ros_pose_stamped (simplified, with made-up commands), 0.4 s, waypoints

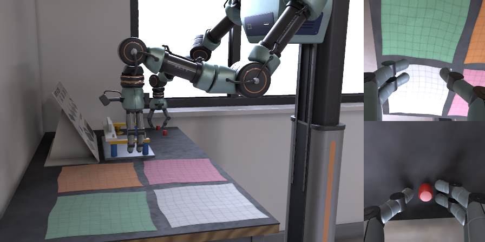R 347 -694 20, 0 0 -100, 100 -1 0, 32, tips 0 -25 145, 12 24 146, -12 24 147. L 566 236 177, 1 0 -100, 5 -100 0, 45, tips 0 32 145, 12 -31 147, -12 -30 146. Base. Camera 656 1197 426, -22 -96 -19, -98 22 1
right_pose: {position: {x: 0.3473, y: -0.6938, z: 0.0196}, orientation: {x: -0.710, y: -0.704, z: 0.001, w: 0.002}}
right_gripper: {position: 0.0317}
right_thumb: {thumb_x: 0.0000, thumb_y: -0.0250, thumb_z: 0.1455}
right_index: {index_x: 0.0115, index_y: 0.0237, index_z: 0.1464}
right_middle: {middle_x: -0.0115, middle_y: 0.0239, middle_z: 0.1465}
left_pose: {position: {x: 0.5659, y: 0.2364, z: 0.1770}, orientation: {x: -1.000, y: -0.024, z: -0.003, w: 0.000}}
left_gripper: {position: 0.0449}
left_thumb: {thumb_x: 0.0000, thumb_y: 0.0317, thumb_z: 0.1454}
left_index: {index_x: 0.0115, index_y: -0.0305, index_z: 0.1466}
left_middle: {middle_x: -0.0115, middle_y: -0.0301, middle_z: 0.1464}
base: {forward: 0.0000, left: 0.0000, turn_left: 0.000}

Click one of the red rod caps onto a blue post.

right_pose: {position: {x: 0.3460, y: -0.6935, z: 0.0207}, orientation: {x: -0.710, y: -0.704, z: 0.002, w: 0.001}}
right_gripper: {position: 0.0320}
right_thumb: {thumb_x: 0.0000, thumb_y: -0.0253, thumb_z: 0.1456}
right_index: {index_x: 0.0115, index_y: 0.0241, index_z: 0.1465}
right_middle: {middle_x: -0.0115, middle_y: 0.0243, middle_z: 0.1466}
left_pose: {position: {x: 0.5657, y: 0.2364, z: 0.1771}, orientation: {x: -1.000, y: -0.024, z: -0.003, w: 0.000}}
left_thumb: {thumb_x: 0.0000, thumb_y: 0.0321, thumb_z: 0.1449}
left_index: {index_x: 0.0115, index_y: -0.0308, index_z: 0.1465}
left_middle: {middle_x: -0.0115, middle_y: -0.0301, middle_z: 0.1463}
